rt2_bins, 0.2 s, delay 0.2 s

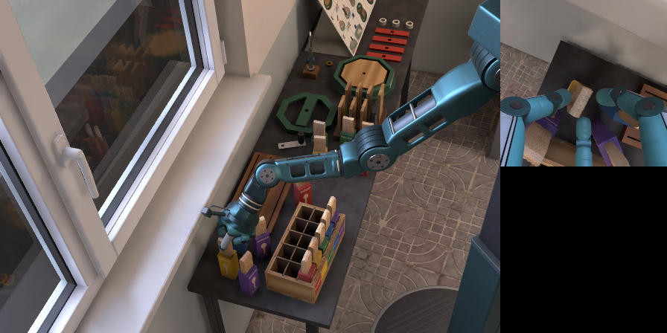R 291 597 156, 26 32 -91, 65 -76 -8, 34, tips 0 -25 153, 22 13 153, -22 12 153. Base. Camera -703 859 1527, 64 -23 -73, -42 -90 -9

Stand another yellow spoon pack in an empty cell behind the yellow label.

0 128 128 128 128 128 128 225 128 131 128 125 127 128 130 127 128 128 128 128
